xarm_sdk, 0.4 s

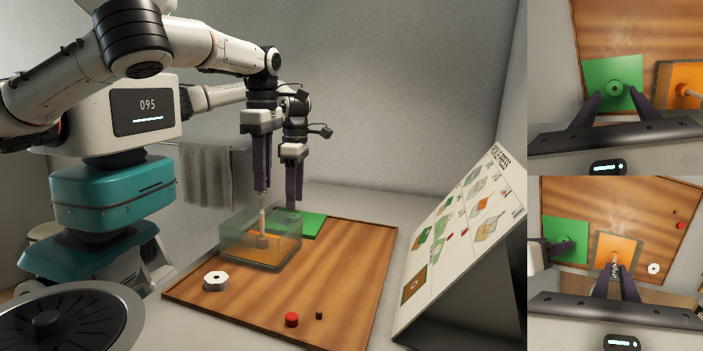R 401 56 174, 0 0 -100, 0 -100 0, 21. L 422 240 77, 0 0 -100, 4 -100 0, 68. Base. Camera 672 -618 390, -36 90 -26, 93 37 0
right.set_servo_cartesian([400.7, 56.1, 174.4, 179.8, -0.1, 0.1])
right.set_gripper_position(137)
left.set_servo_cartesian([421.8, 239.7, 76.9, 180.0, -0.1, 2.2])
left.set_gripper_position(450)
base.move(0.0, 0.0, 0.0)

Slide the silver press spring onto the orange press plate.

right.set_servo_cartesian([401.2, 55.9, 151.3, 179.8, -0.1, 0.1])
right.set_gripper_position(0)
left.set_servo_cartesian([422.0, 239.6, 77.1, 180.0, -0.2, 2.2])
